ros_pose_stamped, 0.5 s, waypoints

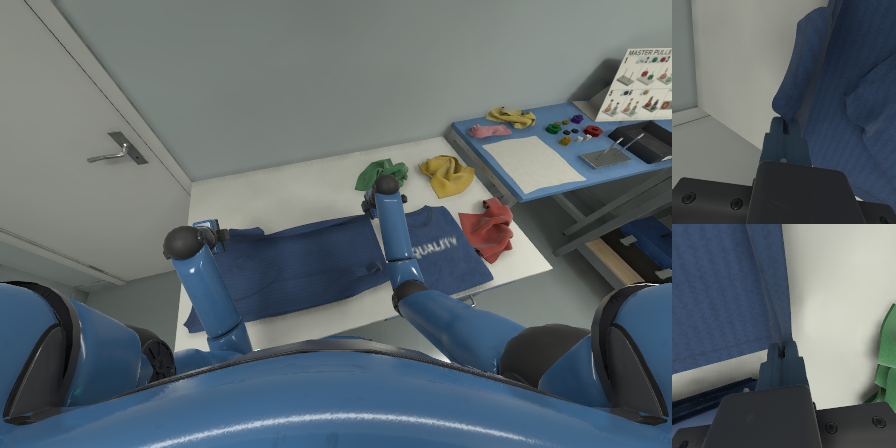R 605 -130 858, 25 8 -97, 93 25 26, 4. L 452 360 957, 55 15 -82, -79 -22 -57, 4. Base. Head 0 57. Camera 100 0 1572, 54 0 -84, 0 -100 0
right_pose: {position: {x: 0.6049, y: -0.1303, z: 0.8583}, orientation: {x: 0.602, y: 0.788, z: 0.107, w: 0.077}}
right_gripper: {position: 0.0044}
left_pose: {position: {x: 0.4519, y: 0.3598, z: 0.9566}, orientation: {x: -0.758, y: 0.579, z: -0.183, w: 0.238}}
left_gripper: {position: 0.0038}
base: {forward: 0.0000, left: 0.0000, turn_left: 0.000}
head: {pan: 0.000, tilt: 0.999}

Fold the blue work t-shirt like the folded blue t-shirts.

right_pose: {position: {x: 0.5811, y: -0.1373, z: 0.8480}, orientation: {x: 0.597, y: 0.782, z: 0.147, w: 0.108}}
right_gripper: {position: 0.0041}
left_pose: {position: {x: 0.3712, y: 0.3378, z: 0.9273}, orientation: {x: -0.764, y: 0.583, z: -0.170, w: 0.219}}
base: {forward: -0.0001, left: 0.0000, turn_left: 0.000}
head: {pan: 0.003, tilt: 1.000}
